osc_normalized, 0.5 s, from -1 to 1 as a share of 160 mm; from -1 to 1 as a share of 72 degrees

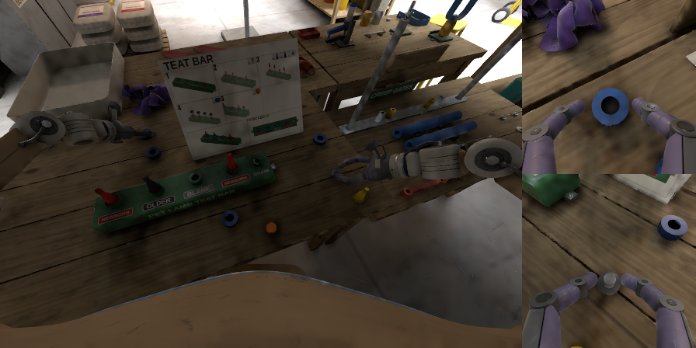R 429 -247 38, 39 58 -72, 83 -56 0, 28, tips 0 -22 146, 0 22 146. L 607 437 24, 68 -10 -72, -14 -99 0, 57, tips 0 36 146, 0 -37 147. Base. Head 0 57. Camera 91 0 542, 54 0 -84, 0 -100 0

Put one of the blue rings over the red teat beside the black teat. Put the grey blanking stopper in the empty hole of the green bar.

[0.001, 0.003, -0.025, 0.000, 0.000, 0.000, 0.79, 0.000, 0.040, 0.000, 0.000, -0.036, 0.000, 0.005, 0.001, -0.025, 0.000, 0.000, 0.000, 0.40, 0.000, -0.056, 0.000, 0.000, 0.048, 0.001, 0.000, 0.000, 0.000, 0.000, 0.000]
